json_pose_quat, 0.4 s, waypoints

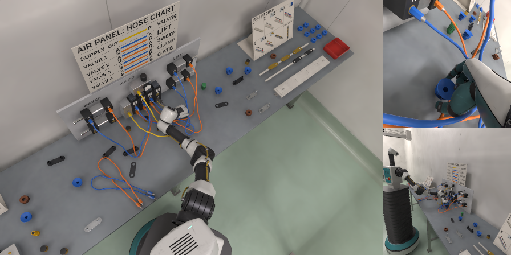R 273 -732 891, 4 -8 -100, -45 -89 5, 33, tips 15 14 124, 15 79 126, 7 44 69, -10 40 62, -21 40 56. Base. Camera 78 -4 2301, 6 -43 -90, -93 -36 11
{"arm": {"position": [0.273, -0.732, 0.891], "rotation": [0.033, 0.973, -0.229, 0.028], "gripper": 0.033, "thumb": [0.015, 0.014, 0.124], "index": [0.015, 0.079, 0.126], "middle": [0.007, 0.044, 0.069], "ring": [-0.010, 0.040, 0.062], "little": [-0.021, 0.040, 0.056]}, "base": [0.000, 0.000, 0.000]}

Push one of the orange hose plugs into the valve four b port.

{"arm": {"gripper": 0.047, "thumb": [0.015, 0.004, 0.124], "index": [0.016, 0.087, 0.125], "middle": [0.007, 0.043, 0.074], "ring": [-0.010, 0.040, 0.065], "little": [-0.021, 0.039, 0.060]}}
